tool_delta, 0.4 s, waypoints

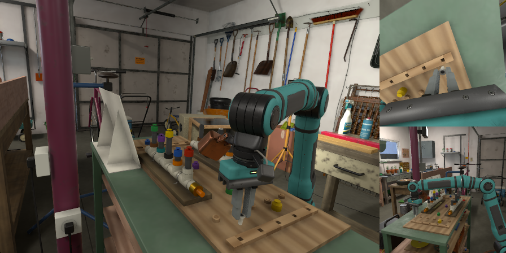R 134 292 451, 0 100 0, -94 0 -34, 17. Camera 376, 1 22 98, 100 -6 0

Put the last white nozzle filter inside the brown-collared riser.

R369468428500500500497
